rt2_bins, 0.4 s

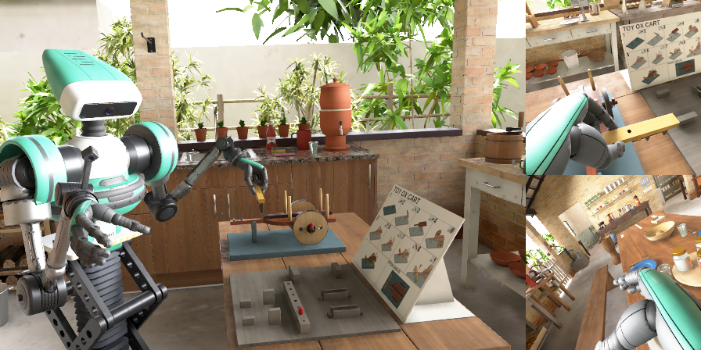R 523 -327 351, 91 23 -34, 27 -96 8, 96, tips 15 -12 123, 21 106 124, 4 106 125, -13 107 122, -28 104 102. L 259 489 234, 34 -38 -86, -76 -65 -1, 6, tips 15 -33 124, 15 -62 125, 7 -44 63, -10 -43 56, -22 -42 51. Base. Camera 1150 -837 603, -54 82 -19, 84 54 -4

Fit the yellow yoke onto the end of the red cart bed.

0 128 128 128 128 128 128 0 128 128 128 128 128 128 128 128 128 128 128 128 128 128 128 66 142 91 130 127 128 255 128 128 128 128 128 128 128 128 128 128 128 128 128 128 128 128 128 128
